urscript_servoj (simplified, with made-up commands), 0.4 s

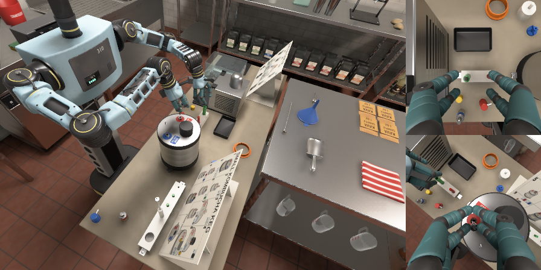R joints 82 11 -76 98 67 -87 135, 462 90 1063, 30 25 -92, 64 -77 0, 0, tips 18 -8 130, 19 5 131, -19 14 131, -19 -12 130. L joints 21 59 -24 119 -127 88 -54, 476 302 952, 34 0 -94, -1 -100 0, 50, tips 19 33 131, 19 -32 131, -19 -32 131, -19 32 131. Torso joints 743. Base. Camera 780 -489 1682, -22 59 -78, 90 42 7
right: servoj([1.4327, 0.1913, -1.3299, 1.7178, 1.1754, -1.5171, 2.3506])
right: rq_move(255)
right: set_thumb([0.018, -0.008, 0.130])
right: set_index([0.019, 0.005, 0.131])
right: set_middle([-0.019, 0.014, 0.131])
right: set_ring([-0.019, -0.012, 0.130])
left: servoj([0.3685, 1.0324, -0.4176, 2.0839, -2.2252, 1.5316, -0.9344])
left: rq_move(142)
left: set_thumb([0.019, 0.033, 0.131])
left: set_index([0.019, -0.032, 0.131])
left: set_middle([-0.019, -0.032, 0.131])
left: set_ring([-0.019, 0.032, 0.131])
set_torso([0.743])
set_base([0.000, 0.000, 0.0000])

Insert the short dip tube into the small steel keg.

right: servoj([1.4136, 0.1900, -1.3445, 1.7233, 1.1537, -1.4991, 2.3583])
right: rq_move(254)
right: set_thumb([0.018, -0.006, 0.130])
right: set_index([0.019, 0.001, 0.129])
right: set_middle([-0.019, 0.009, 0.129])
right: set_ring([-0.019, -0.009, 0.129])
left: servoj([0.3664, 1.0339, -0.4159, 2.0838, -2.2235, 1.5293, -0.9354])
left: set_index([0.019, -0.033, 0.131])
left: set_middle([-0.019, -0.033, 0.131])
left: set_ring([-0.019, 0.033, 0.131])
